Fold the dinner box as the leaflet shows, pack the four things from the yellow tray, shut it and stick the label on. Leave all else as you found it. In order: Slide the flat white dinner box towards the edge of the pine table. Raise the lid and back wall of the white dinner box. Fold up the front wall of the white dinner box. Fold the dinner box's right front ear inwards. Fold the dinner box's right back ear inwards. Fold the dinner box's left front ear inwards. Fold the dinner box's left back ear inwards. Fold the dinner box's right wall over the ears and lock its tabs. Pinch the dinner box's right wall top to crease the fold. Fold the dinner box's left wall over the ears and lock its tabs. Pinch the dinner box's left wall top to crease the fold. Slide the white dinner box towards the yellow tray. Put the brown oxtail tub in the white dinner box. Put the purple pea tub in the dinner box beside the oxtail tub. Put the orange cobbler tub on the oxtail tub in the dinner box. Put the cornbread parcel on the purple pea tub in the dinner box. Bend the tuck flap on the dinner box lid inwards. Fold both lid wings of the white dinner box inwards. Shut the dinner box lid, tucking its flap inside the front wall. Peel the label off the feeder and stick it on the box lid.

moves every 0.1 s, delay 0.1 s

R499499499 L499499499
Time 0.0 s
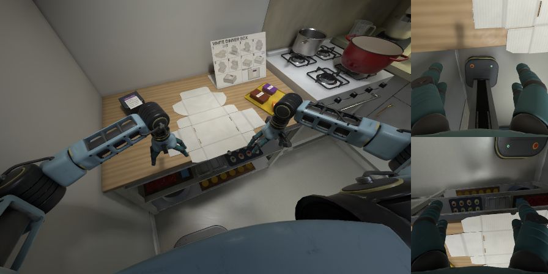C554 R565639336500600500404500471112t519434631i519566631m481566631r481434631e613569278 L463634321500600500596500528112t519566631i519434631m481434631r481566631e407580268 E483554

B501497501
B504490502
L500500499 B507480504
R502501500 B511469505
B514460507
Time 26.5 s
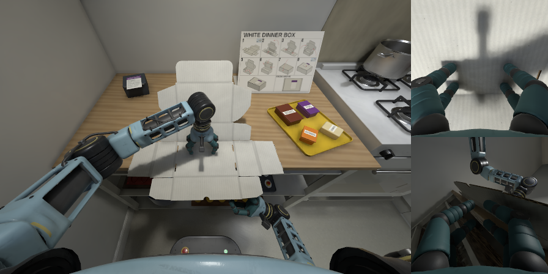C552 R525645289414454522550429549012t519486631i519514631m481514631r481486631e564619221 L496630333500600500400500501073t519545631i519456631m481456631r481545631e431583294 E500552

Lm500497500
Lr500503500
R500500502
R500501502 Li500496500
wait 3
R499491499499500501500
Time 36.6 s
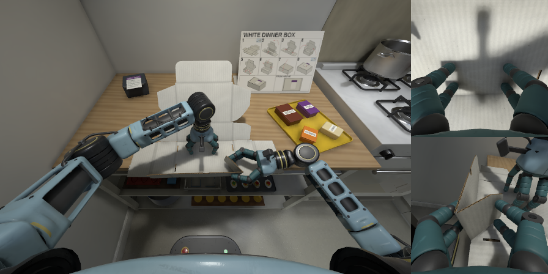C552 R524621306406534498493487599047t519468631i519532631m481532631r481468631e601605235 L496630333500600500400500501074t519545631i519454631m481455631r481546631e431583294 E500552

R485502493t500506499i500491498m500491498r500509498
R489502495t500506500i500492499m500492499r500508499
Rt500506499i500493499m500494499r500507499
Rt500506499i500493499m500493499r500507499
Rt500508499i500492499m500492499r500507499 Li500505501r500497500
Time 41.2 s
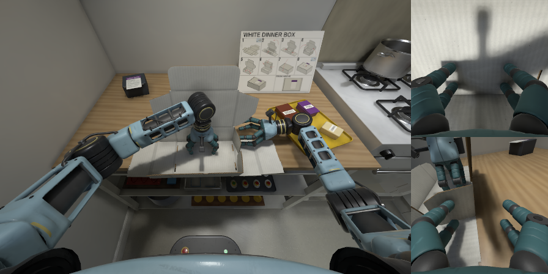C552 R536623347405529507510511599075t518453631i519544631m481544631r481455631e590601268 L496630333500600500400500501074t519546631i519455631m481454631r481545631e431583294 E500552

R471500496506497503500t500511499i500485499m500485499r500515499 Lm500500501
R473499497508496501500t500516499i500479498m500478498r500521498
R475499497509496500500t500515498i500481497m500480497r500520497 Lm500501500
R476499498510495499500t500515498i500484497m500484497r500517497
R478500498511494499500t500501501i500505501m500507501r500494501
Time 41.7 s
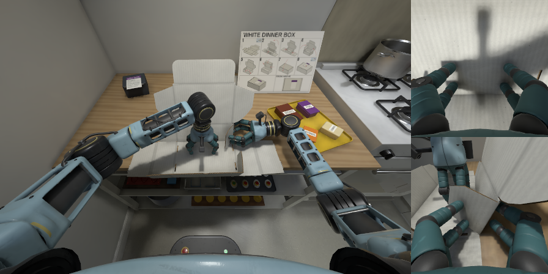C552 R526623346403525504505503600039t518470630i519525630m481522629r481476629e586604268 L496630333500600500400500501074t519545631i519455631m481454631r481544631e431583294 E500552

R481499499511493500500i500510502r500490502 Lm500501500r500503500
R483499499510492500500t500498502i500509503m500508503r500491503 Lm500501500
R487500500508494500500t500501500i500502501m500502501r500495502
R490500500t500505500i500496500m500496501r500498501
R492501499503498500500i500494500r500501500 Li500500501
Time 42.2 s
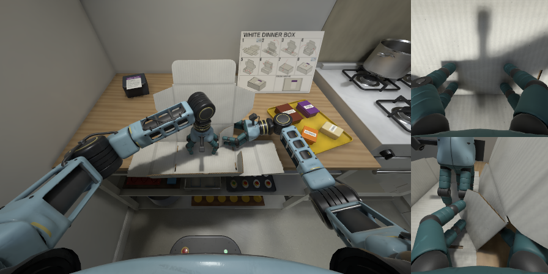C552 R520622345403526499496490599044t518472631i519531632m481529631r481468632e582604270 L496630333500600500400500501074t519546631i519455631m481454631r481545631e431583294 E500552

R494501498i500494499m500496500r500501499 Lr500503501
Rm500496499r500506499
Rt500506498i500490497m500490497r500513497
Rt500510497i500483495m500484495r500519496 Lr500504501
Rr500517496
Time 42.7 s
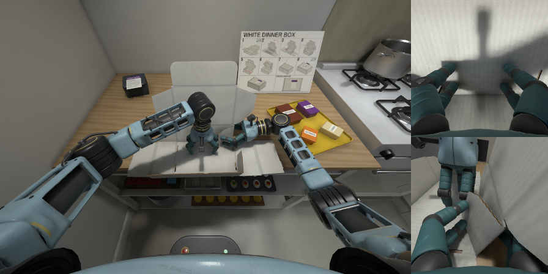C552 R518623345403525498495488599032t518478630i519526631m481520630r481472631e581604270 L496630333500600500400500501074t519545631i519455631m481455631r481544631e431583294 E500552

Rt500496502i500500501m500507502r500502501
Ri500507503r500495503
Rt500493502i500509503r500493503
Ri500506501r500495501
Ri500503501r500497501 Lr500505501
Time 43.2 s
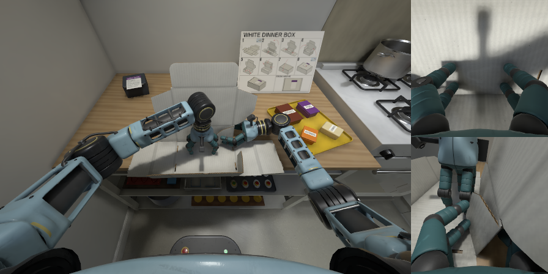C552 R518623345403526498495488599033t518476631i519525632m481523631r481476632e581604270 L496630333500600500400500501074t519545631i519455631m481455631r481544631e431583294 E500552

Rr500498500 Lr500505500
Rt500495500i500505500m500505500r500494500 Lt500499501i500499500
R505500499t500483500i500518499m500517500r500481499
R514500497t500480500i500523498m500520500r500475498e511498496
R536497496i500520498r500482499e520494494 Lr500505500
